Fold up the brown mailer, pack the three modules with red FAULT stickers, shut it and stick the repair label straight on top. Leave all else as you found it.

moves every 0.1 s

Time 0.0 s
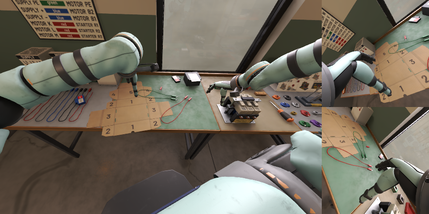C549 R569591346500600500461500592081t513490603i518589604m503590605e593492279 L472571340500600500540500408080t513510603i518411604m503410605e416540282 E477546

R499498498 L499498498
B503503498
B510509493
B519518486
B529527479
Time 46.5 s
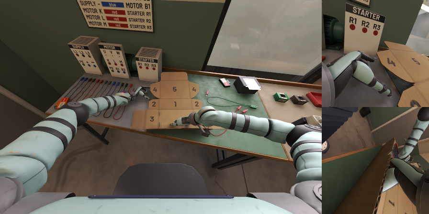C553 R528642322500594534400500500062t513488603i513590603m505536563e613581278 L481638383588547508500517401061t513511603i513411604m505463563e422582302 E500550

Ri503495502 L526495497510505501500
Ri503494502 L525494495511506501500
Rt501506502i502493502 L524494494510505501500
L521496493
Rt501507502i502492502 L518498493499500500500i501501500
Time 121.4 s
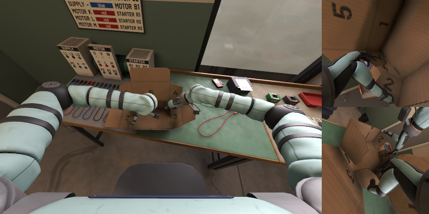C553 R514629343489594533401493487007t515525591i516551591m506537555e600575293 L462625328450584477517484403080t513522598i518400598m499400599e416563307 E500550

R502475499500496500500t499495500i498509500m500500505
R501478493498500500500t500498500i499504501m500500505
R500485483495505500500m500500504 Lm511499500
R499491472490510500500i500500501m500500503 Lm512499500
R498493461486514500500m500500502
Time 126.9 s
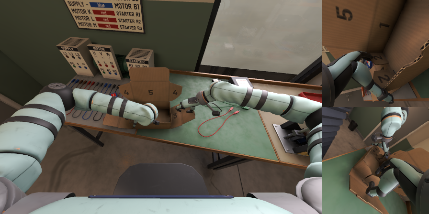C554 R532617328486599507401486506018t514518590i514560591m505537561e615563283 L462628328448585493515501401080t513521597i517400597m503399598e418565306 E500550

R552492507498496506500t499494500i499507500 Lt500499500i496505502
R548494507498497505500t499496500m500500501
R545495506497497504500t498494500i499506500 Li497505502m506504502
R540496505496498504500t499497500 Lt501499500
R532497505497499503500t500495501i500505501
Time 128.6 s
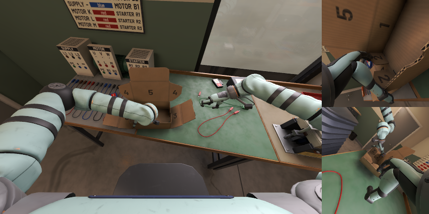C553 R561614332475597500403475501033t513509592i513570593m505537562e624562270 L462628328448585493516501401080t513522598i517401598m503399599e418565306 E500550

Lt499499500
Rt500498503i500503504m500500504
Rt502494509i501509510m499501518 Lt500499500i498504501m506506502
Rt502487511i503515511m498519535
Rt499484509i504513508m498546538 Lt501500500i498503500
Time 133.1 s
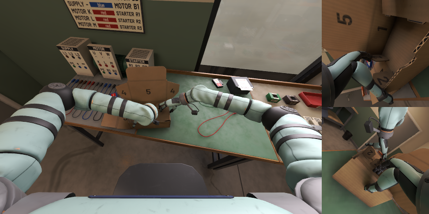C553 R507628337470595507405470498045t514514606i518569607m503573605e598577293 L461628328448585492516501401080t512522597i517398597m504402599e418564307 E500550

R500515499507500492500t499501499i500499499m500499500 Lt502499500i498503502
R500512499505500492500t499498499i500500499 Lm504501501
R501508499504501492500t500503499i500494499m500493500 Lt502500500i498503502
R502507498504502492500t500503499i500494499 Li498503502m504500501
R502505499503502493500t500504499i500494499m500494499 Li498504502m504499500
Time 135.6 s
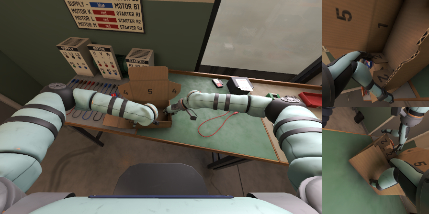C554 R513638337493598521400493499008t513532602i518553605m504553605e598570296 L462628327448585493516501401080t513521597i519400598m504400599e418565306 E500550

hold
R499499499t502520491i499484494m500490496
R498499499i499483494
R496499499t502519492i500485495 Li496505501
R495499499t501509497i500494498m500496499
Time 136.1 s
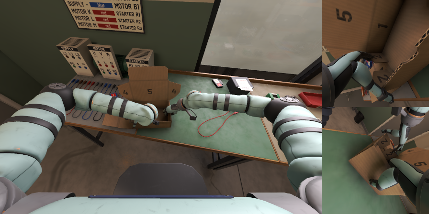C554 R513638337493598521400493499007t513532603i518551605m503552605e598570296 L462628327448585492516501401080t513521597i518400598m503399599e418565306 E500550

R494499498t500501500i501500500m501500500 Li496506501
R494499498500500499500t500500499i499501500m500501500 L499500498499500500500m504498500
R495500499500500498500t500503499i500499499m500500499
R495501499500501495500t501504499i500500499
R495501499500502491500t501503499i500501500m500501500
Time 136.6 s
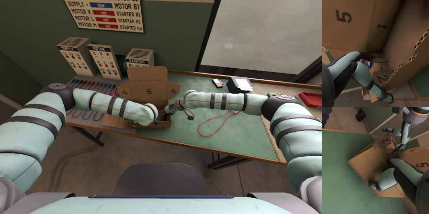C553 R511638337499598521400499500014t512526604i517553605m503553605e595570298 L461628328448585492516501401080t513521597i518401597m503399599e418565306 E500550

R495501499500502492500t501497499i500508500m500508500
R496501499500501494500t501499500i500506501m500506501 Li496505502
Rt501497500i500508500m500507500 Li496504503m505499499
R501500500t501497501i500504500m500501500 L500500499
R503500499500500501500t500504500i500497500m500498500 Lm505500499
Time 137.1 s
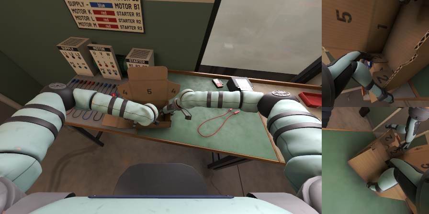C553 R511639337506598521400506501028t513521604i518562605m503561605e592568300 L462628328448585492516501401080t513521597i517401599m503399599e418565306 E500550

R504500499t501514497i500488498m500493499
R504499500500500502500t502526491i500481495m500490497 Li497504501
R504498500t504532484i499477491m500487495 Lm506499500
R503497499500500503500t503527486 Li497503501
R502497498500499503500t503525487i499480492m501490496
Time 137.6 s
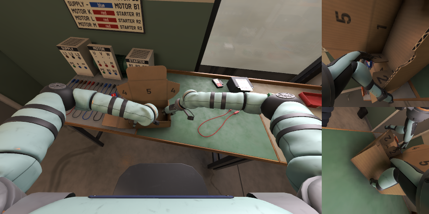C554 R513639337502598521400502501007t513534601i516552604m503554604e595568299 L462628327448585492516501401080t512521597i517401598m502400599e418565306 E500550

R502497499500499504500m501490496 Li497503501
R502497499500499505500t504524487i501480492m501490496
R502497499500499506500t505526486i501480491m500489496 Lm507500500
R501497498500498507500
R501497498501498506500
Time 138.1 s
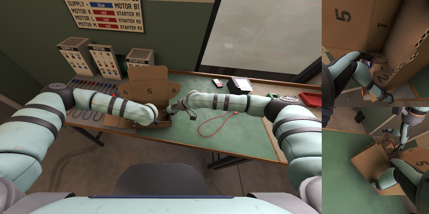C554 R513639337495598520400495499006t513533602i518550604m503551604e598570296 L462628327448585492516501401080t513521597i518401598m503399599e418565306 E500550

Lt500500501
R499497498500500502500t504528484m501492496 Lm507501499
Ri497483492
R499497498 Li497502500
hold
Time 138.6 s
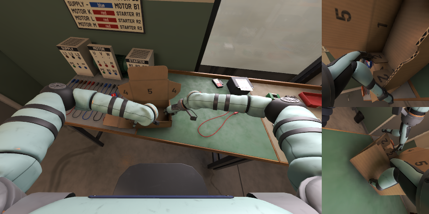C554 R514638337493598521400493499005t513532602i517549604m504551604e598570296 L462628327448585492516501401080t512522598i518401598m503400598e418565306 E500550

Lt500499500
Rt503524488i500486493m500494497 Li496502501
R498497498502500500500t502518493i500490496m500496499
R497497498504500499500t502513495i501493497m500498499 Li495502501m507500500
R497497497504500499500t501509497i501496498m500499499 Lm507501501
R497498498503500499500t501506498i500497499m500499499 Lt501500500
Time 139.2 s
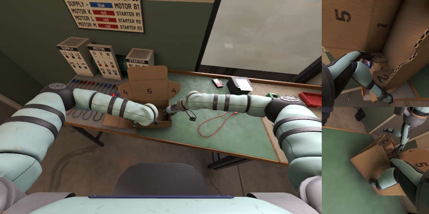C554 R513638337496597524400496499007t513531603i517550604m504552605e598570296 L462628327448585492516501401080t512521598i519400598m504399598e418565306 E500550

R498499499t500501500i499499500m500499500
R499501499501500500500t499501500m500499500
R499503499t500500501i500501500m500501500
R499505499t500505499i500498499m500499499
R500505499t501508498i500496499m500498499 Li494502501m506502501
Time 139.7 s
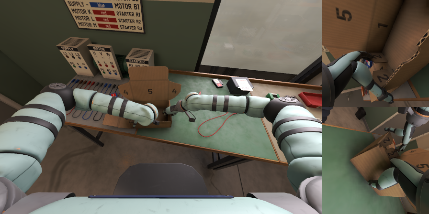C553 R513640337497597526400497499012t513528604i517553605m504553605e597571296 L462628328448585492516501401080t513521598i519400598m504399599e418565306 E500550

R500504499t501509497i500496499
Rt501509497 Li494503501
hold
Rt501507498i500498500
Lm506503500
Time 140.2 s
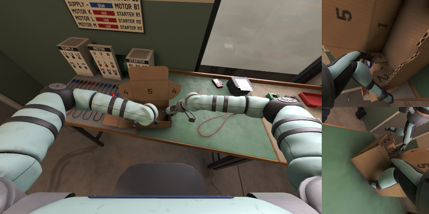C553 R513640337497597526400497500009t513529604i517551605m504552604e597571297 L462628328448585492516501401080t513521598i518400598m504399599e418565307 E500550

R500503498500499503500t502509497
R502501498500497509500i500498499
R504499498500496514500 Li494502501
R505498499501496515500 Li493502501
R505498499501496514500m500500501
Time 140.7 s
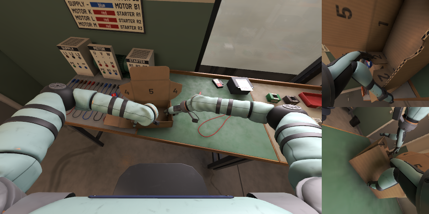C553 R514639337479595525402480495015t513524605i517551605m504552604e602575292 L462628328448585493516501401080t513521598i518401599m503400599e419565307 E500550

R503500499 Li493502500
R501504498501499505500
R501507498 Li493501499
R501510498
R501512498t501514496i500496499m500498498e498513495 Lm507503501
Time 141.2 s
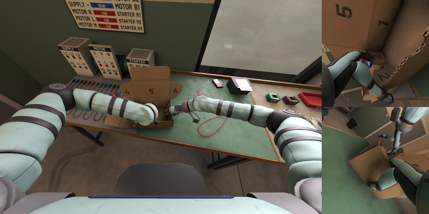C553 R514639338475594525403476495016t512523605i517551604m504552605e603578290 L462628328448585493516501401080t513521598i518401598m503399599e419565307 E500550

R502513498
Ri500497499
Rm500499500
Li492502500
hold
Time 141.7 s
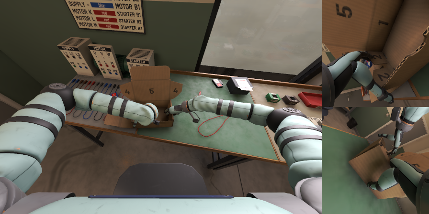C553 R514639338476594524403476495014t512523605i517550604m504551604e602577292 L462628328448585493516501401080t513521598i518400598m503399599e419565308 E500550

hold
hold
Lm507504501
Rt502515496
R499509499500498500500t503521494i500494498m500497499 Lm508504501
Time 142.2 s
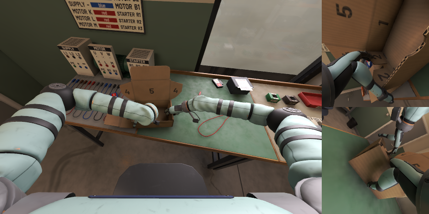C553 R514639338477594524403477496014t512524605i517550604m504551604e602577292 L462628328448585493516501401080t513521598i518401598m503399599e419565308 E500550

R496505499499499496500t502519494
R493500499498501493500t501508498i500498499m500499499
R491496499498502491500t500499500i500502501m500502501 Li492501500m508504501
R490495498498502491500t500496501i500504501m500503501
R492495498499502491500t500498501i500502501m500502501
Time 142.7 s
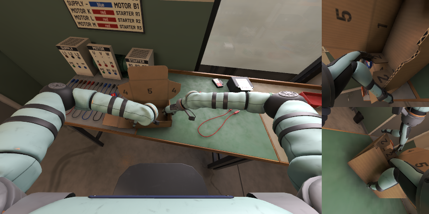C554 R511638337494598521400494499017t511521605i517550604m504551604e596567298 L462628327448585492516501401080t512521598i518401598m503401599e418564306 E500550

R494497498500501491500t500500499i500501500m500501500 Lt501500500m508502501
R496499499500501491500t500502499i500501500m500501500
R498500499500502493500t501497499i500507500m500507500e488491508
R498499499500501496500t501501499i500505500m500503500
R499499499t501498499i500508500m500505500
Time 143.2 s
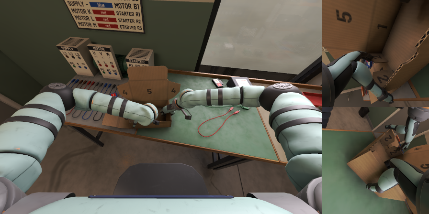C554 R510638337506598521400506501024t512519604i517556604m504556605e591562303 L462628327448585492516501401080t512521598i517400598m503401600e418565306 E500550

R501500499t501502500i500505501m500500501 Lt501500499m508502500
R503500499500500500500t501507499i500499500m500499500 Li493501499
R504500499500500501500t501517497i500491499m500495499 Lm509502500
R504500499t503527491i500482495m500491497 Lt502500500
R504499499500500502500t504532485i499479492m500489495 Lm509501500
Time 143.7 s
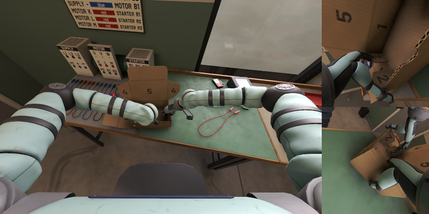C554 R512639337505598521400505501008t513531602i518551604m504552604e592562302 L462628327448585492516501401080t514521597i517400597m503400599e418565306 E500550

R503498499500499503500t504527486m500491496 Li493502500
R502497499500499503500t503524487i499483492m500490496
R501497499501499504500t503518491i500485494m501491497 Li493502501
R502497499501499505500t502513495i502488496m501493498
R502497499500499506500t504517492i503486495m501492497 Li493503501
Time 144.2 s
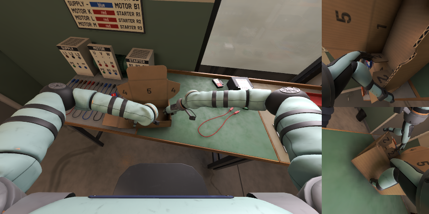C554 R513638337497598521400497499004t512534602i517550604m504551604e596564300 L462628327448585492516501401080t515521597i517400598m504400599e418564306 E500550

R501497499500499506500t504521490i501484493m500491496
R501497499500499505500t504525487i499483492m500490495
Rt504525486 Lt500500501
Rt505528485i502481491m500488495
Lt499500501
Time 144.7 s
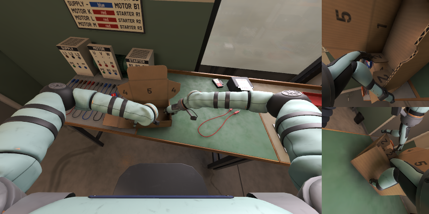C554 R514638337493598520400493498003t512533602i515548604m503549604e597565298 L462628327448585492516501401080t515522598i518400598m504400599e418564306 E500550

Rt505527486i502482492m501489496 Lt498499500
R499498498502500500500t503521491i501487495m501493497 Lt498499500i494503501m508501500
R498498498503501499500t502514495i500492497m501495498 Lt498499500
R498498497503501498500t500506498i499496499m500498499
R498498498503500497500t499501500i499500500m499499500
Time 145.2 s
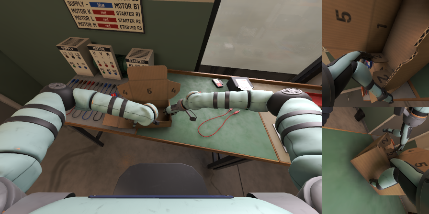C554 R513638337496597524400496499005t513532603i517549605m503550605e597564299 L462628327448585492516501401080t512521597i518400598m503400599e418565306 E500550

R498499499503500498500t500500499i499500499m499500499 Li494504501
R498500499m499500499
R499502499e497500502 Lm508500500
R499504499 Li494504502
R499505499t501499501i502502501m502500500 Lt501500500
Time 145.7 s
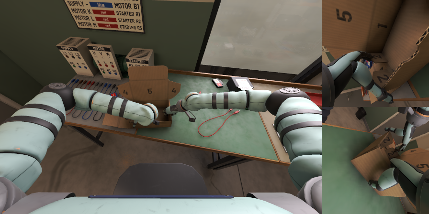C554 R513639337497596526400497499009t512529603i516550604m502551605e596564300 L462628327448585492516501401080t512521597i518400598m504400599e418564306 E500550

R499504498t501503500i502500501m502499500
R500504499t501507499i501498500m501498500
R500503499 Lm508501500
Rm500497499
Rt501505499i500499500m500498500 Li494505501
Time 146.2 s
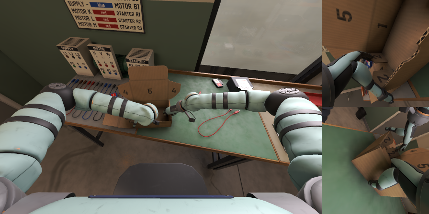C553 R513640337497597526400497499008t512529604i517549604m503550605e596564300 L462628328448585492516501401080t513521597i518400598m503399599e418565307 E500550

Rt501503499i500501500m500499500
R499500499499500501500t501501500i500501500
R498498499498499502500t500501500i500500499m500501500 Lm508501500
R496496500498499503500t500499500i500501500
R495494500498500503500t500501499i500499500
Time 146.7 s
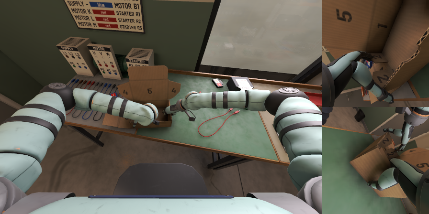C554 R512639337494597523400494499013t512525605i517551604m503551605e595564300 L462628328448585492516501401080t513521597i518400598m503400599e418564306 E500550

R496494499498500500500t500502499i500501500m500500499
R496496499498500498500t500503499m500501499
R495498499499501495500t500497499i500508500m500508499
R495499499500502491500t501501499i500505501m500505500 Li495505502
R496499499500502491500t501497499i500511501m500508500 Lm508501499
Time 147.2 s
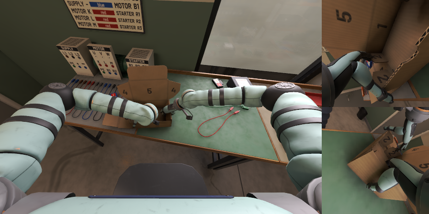C554 R510638337503598520400503501024t512520604i517557605m503557605e592561302 L462628327448585492516501401080t512521597i518400598m504400599e418564306 E500550

R497499499501501494500t501499500m500502501 Li495506502
R500499500
R502500499t501500500i500499500m500501500 Lm508500500
R503500499500500500500i500495500
R503500499500500501500i500494500
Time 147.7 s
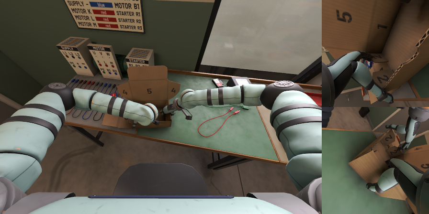C554 R511639337506598521400506501029t513519604i517560605m503561605e591560303 L462628327448585492516501401080t512521597i518400597m504400599e418564306 E500550

R504499499500500502500i500495500
R504498499500500502500t500509499i500495499m500497500 Li495506503
R504498499500499502500t501519495i500489496m500494498
R504498499500499503500t502526491i500484494m500491497
R503498499500500504500t503524490i500483494m501492497 Lt501499501m508500500
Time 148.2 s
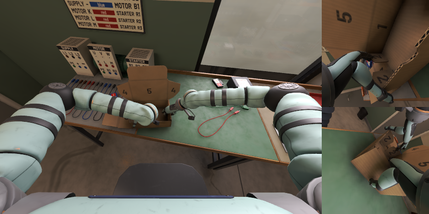C554 R513639337501598521400501500007t513534601i518553603m503555603e594561301 L462628327448585493516501401080t512521597i518400598m504400599e418564306 E500550

R502497499500499505500t503521489i499483493m501493497
R500496499500498506500t503518491i499485494 Lm508499500
R500497498500499506500t503522489i499482493m500491498 Li495507502
R500497498500499505500t503523488i500482493
Rt504524487i500481492m500491498
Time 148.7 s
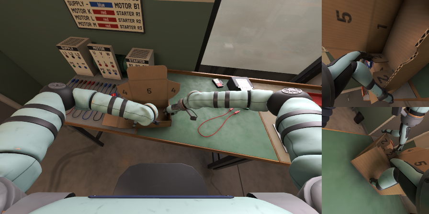C554 R513638337492598520400492499004t513534602i518550604m504551604e597564299 L462628327448585492516501401080t513521598i518400598m504400600e418564306 E500550

Rt504526485i499481491m500490497
R500497499t504527485i499480491 Lt501499500
Lt501499500m508499499
Rt505526486i502481491
R499498498502500501500t503519491i501486494m500493497
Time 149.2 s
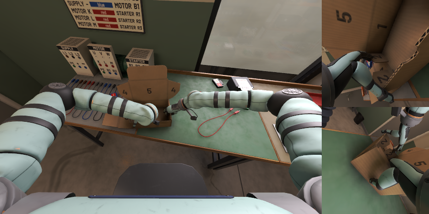C554 R513638337492598521400492498003t513534602i516549604m503551604e597564299 L462628327448585492516501401080t513521597i518400598m504400599e418564306 E500550

R499498498503500502500t502514495i500490496m500495498e501498500
R499498498503499502500t501506498i500496498m500498499e501499499
R498499498503499502500t500501500i499500500m501500500
R498499498503500501500t500501499i499501500m500501500
R499500498 Lm507499498
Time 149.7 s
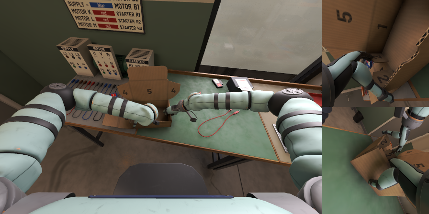C553 R513638337490596525400490498009t513531603i517551605m503552605e597564299 L462628328448585492516501401080t513521597i518400598m504400599e418565306 E500550

R499502498 Lt500499500
R499505499t500503499
R500506499t500498501i501500500 Lt499500500i495507503m507498499
R500506499t501503500i501498500
Rt501507499i501496499m500498500 Lt500501500m507498500
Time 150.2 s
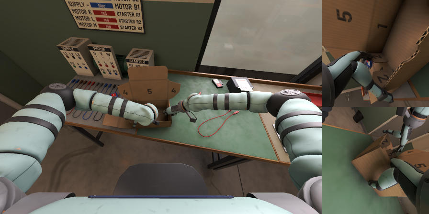C553 R513640337490596525400490498011t512529604i517551605m503552605e597565299 L462628328448585492516501401080t513521597i518400598m504400598e418565307 E500550

R501505499t502508498 Lt500501500
Rt502508498 Lm507499500
Rt501505499i500499500
Rt501503499i500501500
R501506499t501502499m500501500 Lt500499500i495508503
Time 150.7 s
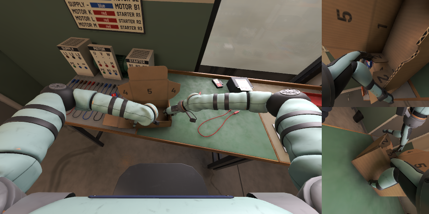C553 R513640337490596525400491498009t512529604i518550605m503551605e597565299 L462628328448585492516501401080t513522597i518400598m504400599e418565307 E500550

R501507499t501501499i500501500
R501508499t500501500
R501510499t501504500i500498500m500499500
Rt501508498i500495499m500498499
hold
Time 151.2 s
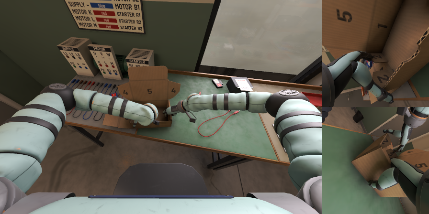C553 R513640337490596525400490498010t512528604i518550605m503551605e597565299 L462628328448585492516501401080t513521597i518400598m504400599e418565307 E500550

Rt501506498i500498499
Rt501504499m500499500
Rt501503499i500499500 Lt500500501
R501504503500498499500t500502500i500499500m501500500 L500500499499499500500
R499499508498497497500t500499500i500501500m500501500 L500500500498498500500
R497495510498497496500m500502500 L500501501498498500500m506500499
R495493508498497495500t500501500i500499500m499500500 L499501501499498500500i495508503
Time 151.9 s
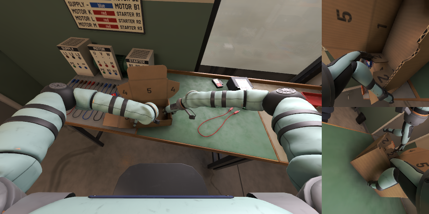C553 R512639339493597522400494495014t512525605i518551605m503552605e594565301 L462628328448585491518500402080t513521598i518401598m503400599e418564307 E500550

R495495503499499492500t500501500i500499500m500500499 L498501500499497500500
R495499500500502489500t500500499i500501500m500501500 L498501499498497500500t499499500
R496500499501502490500t500500499i500503500m500503500 L498501499498498500500
R497500499501502492500t500503499i500500499m500499500 L498501500498498500500i495507502
Rt500501500i500501500m500500501 Lt501500500m507498500
